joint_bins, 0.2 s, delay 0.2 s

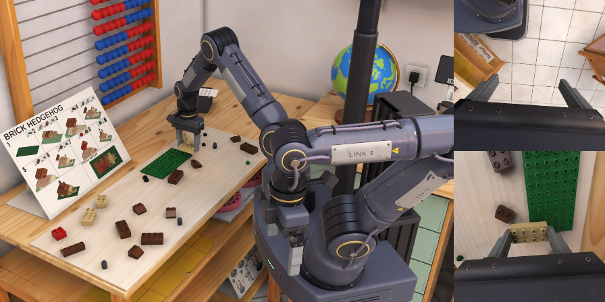R joints 50 36 -25 83 9 45 62, 248 -650 65, 0 0 -100, 69 -72 0, 62. L joints -14 -22 -5 121 -22 85 13, 241 269 338, 0 0 -100, 0 100 0, 110. Torso joints 534. Base. Camera 564 1016 1021, -23 -83 -50, -97 26 1

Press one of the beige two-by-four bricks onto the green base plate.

124 134 129 118 129 133 133 122 128 128 128 128 128 128 128 255 128 128 128 128
